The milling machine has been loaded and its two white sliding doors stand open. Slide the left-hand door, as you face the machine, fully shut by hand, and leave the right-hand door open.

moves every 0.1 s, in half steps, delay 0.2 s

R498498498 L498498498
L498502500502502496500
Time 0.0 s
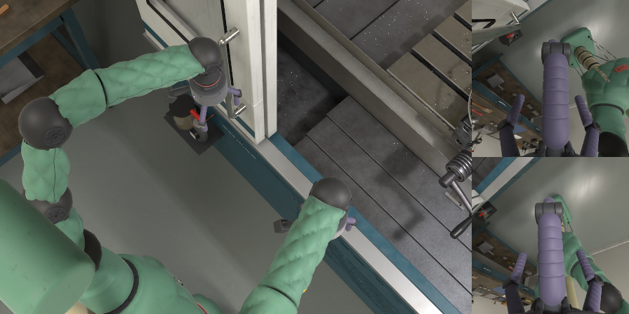C567 R527859357500600500566500424102e483784282 L466862437500600500566500424102e394783391

L500510504506502492500
L498520508513504483500
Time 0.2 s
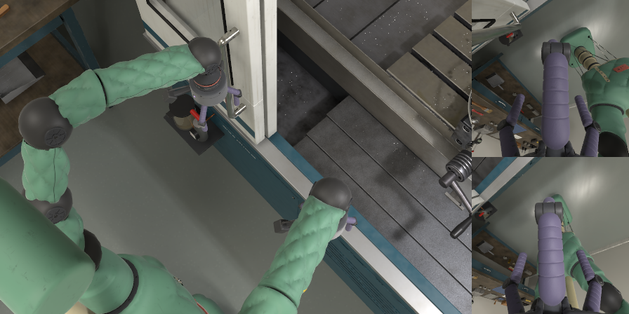C567 R527859357500600500566500424102e483784282 L466862437500600500565500424102e393783391

L499530512519506475500
L499534514522510469500
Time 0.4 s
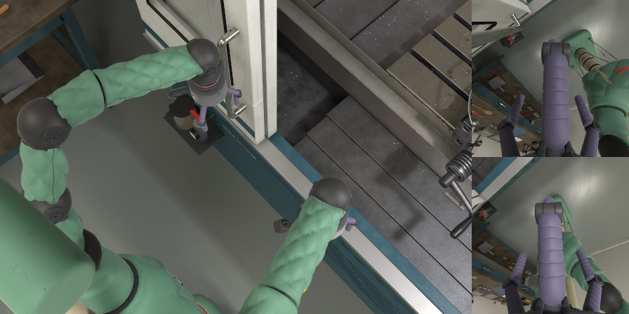C567 R527859357500600500566500424102e483785282 L467864438504600503565499424102e392783390

L499538514526512464500
L497540514528510462500
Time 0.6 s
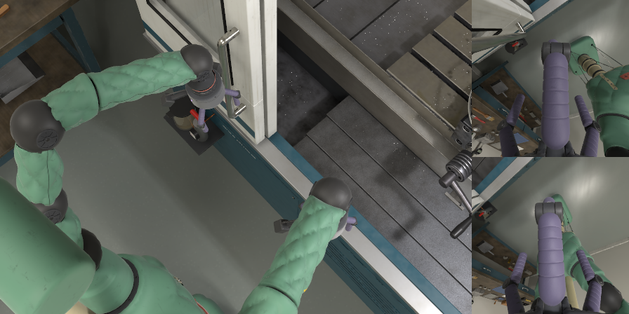C567 R527859357500600500566500424102e483785282 L467867439513599509563499422102e388782388

L495540514528510462500
L493540514528508462500
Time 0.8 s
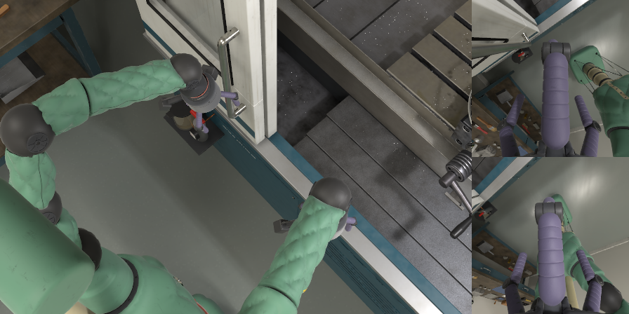C567 R527859357500600500566500424102e483785282 L467871441524596516560498420102e383782386

L493540512530508462500
L493540510530508462500
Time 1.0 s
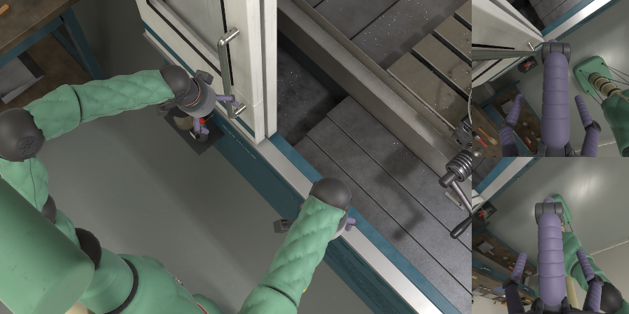C567 R527859357500600500565500424102e483785282 L466875442535591522557498418102e379782384

L490538509530506460500
L489538511530504460500
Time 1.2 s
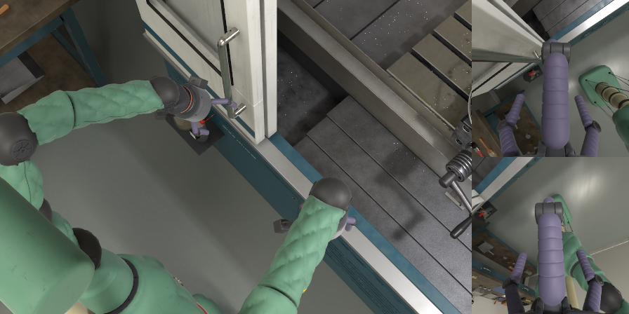C567 R527859357500600500566500424102e483785282 L466879443545585529555499417102e377782382

L487540511530502460500
L484540509528502460500
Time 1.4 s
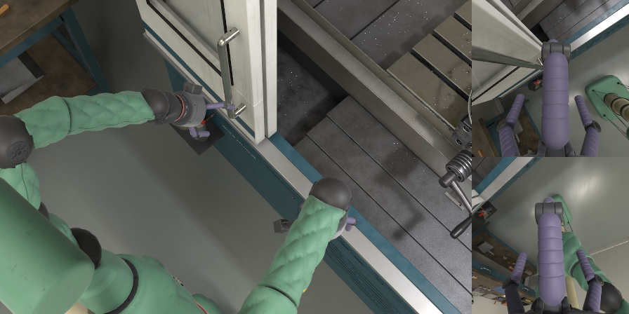C567 R527859357500600500566500424102e483785282 L465882444555576535554500416102e375783382

L482540509528500460500
L481540511528496460500
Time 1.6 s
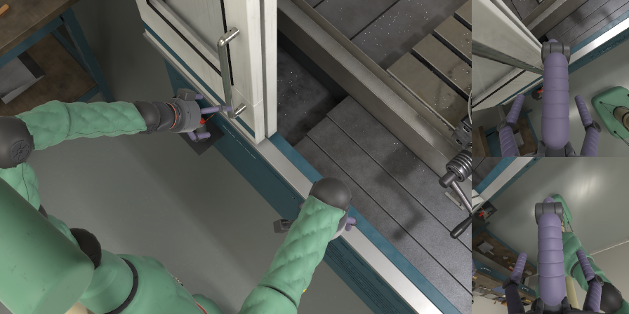C567 R527859357500600500566500424102e483785282 L464886445563566540553501415102e376784383

L479542511528492460500
L479542513526490458500e529562581
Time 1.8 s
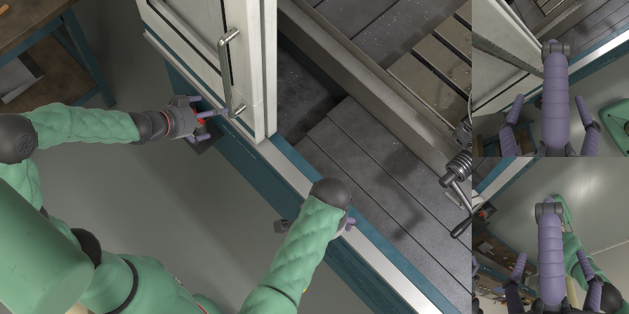C567 R527859357500600500566500424102e483785282 L463890446570555545554501416102e377787386

L479540515526488458500e531576594
L481538521526488458500
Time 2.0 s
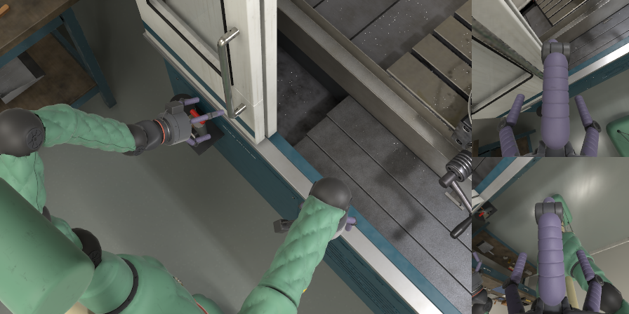C567 R527859357500600500566500424102e483785282 L461894447575543551556501417102e379792392

L481536527526486460500
L486530529526486462500
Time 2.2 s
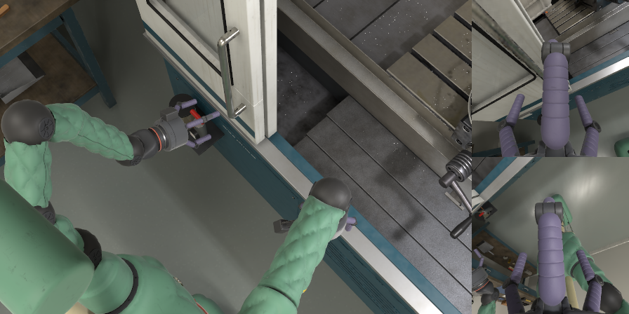C567 R527859357500600500566500424102e483785282 L459898449577530556559500419102e382799401

L492522531524486467500
L500514534523488475500
